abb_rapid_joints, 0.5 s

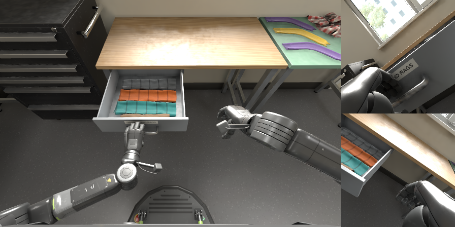R joints 27 57 -42 142 25 -82 66, 370 -192 832, 5 11 -99, 100 0 5, 63, tips 15 8 124, 21 86 125, 4 86 125, -13 87 122, -28 88 109. L joints 10 37 -64 109 -60 -62 96, 412 132 691, 64 0 -77, -77 -1 -64, 34, tips 15 -23 124, 21 -71 125, 4 -72 126, -12 -72 121, -28 -74 109. Torso joints 246. Base. Head 0 52. Camera 105 -1 1322, 55 0 -84, 0 -100 0
T_ROB_R: MoveAbsJ [27.5,56.8,-42.3,141.6,25.4,-82.3,66.0], vmax, fine, tool0;
T_ROB_R: g_MoveTo 63.0;
T_ROB_R: Set_thumb [15.0,7.7,124.4];
T_ROB_R: Set_index [21.3,85.9,125.5];
T_ROB_R: Set_middle [3.7,85.7,125.1];
T_ROB_R: Set_ring [-13.0,86.6,121.5];
T_ROB_R: Set_little [-28.0,88.5,109.1];
T_ROB_L: MoveAbsJ [10.4,36.7,-63.7,109.4,-59.8,-62.0,96.1], vmax, fine, tool0;
T_ROB_L: g_MoveTo 33.8;
T_ROB_L: Set_thumb [14.6,-22.7,124.4];
T_ROB_L: Set_index [21.1,-71.4,125.0];
T_ROB_L: Set_middle [4.2,-71.6,125.7];
T_ROB_L: Set_ring [-12.4,-71.8,121.5];
T_ROB_L: Set_little [-27.8,-73.9,109.2];
Set_torso [246.2];
Set_base [0.0,0.0,0.0];
Set_head [0.0,51.9];

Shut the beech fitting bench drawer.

T_ROB_R: g_MoveTo 63.2;
T_ROB_R: Set_thumb [15.0,7.5,124.4];
T_ROB_R: Set_index [21.3,86.0,125.5];
T_ROB_R: Set_middle [3.8,85.5,125.1];
T_ROB_R: Set_ring [-13.0,86.8,121.5];
T_ROB_R: Set_little [-27.1,88.4,109.1];
T_ROB_L: MoveAbsJ [10.5,36.6,-63.6,109.2,-59.8,-61.9,96.1], vmax, fine, tool0;
T_ROB_L: g_MoveTo 25.1;
T_ROB_L: Set_thumb [14.6,-27.5,124.4];
T_ROB_L: Set_index [21.1,-67.4,125.5];
T_ROB_L: Set_middle [4.3,-66.6,125.6];
T_ROB_L: Set_ring [-12.4,-66.8,121.5];
T_ROB_L: Set_little [-27.8,-68.9,109.1];
Set_head [-0.1,51.9];
